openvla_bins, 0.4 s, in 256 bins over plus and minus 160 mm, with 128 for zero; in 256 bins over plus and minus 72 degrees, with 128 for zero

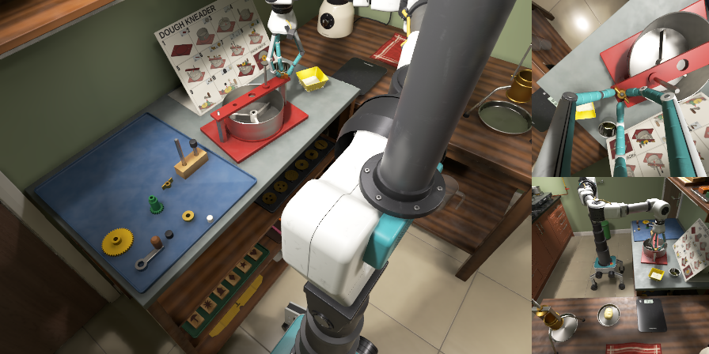R 56 -344 1164, 5 63 77, -97 -17 20, 24, tips 0 -18 200, 16 9 199, -16 9 200. Base. Camera 1677, -5 -63 -78

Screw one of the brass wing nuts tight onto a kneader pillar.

132 129 127 131 172 183 35 128 128 128 128 128 128 128 128 128 128 128 128
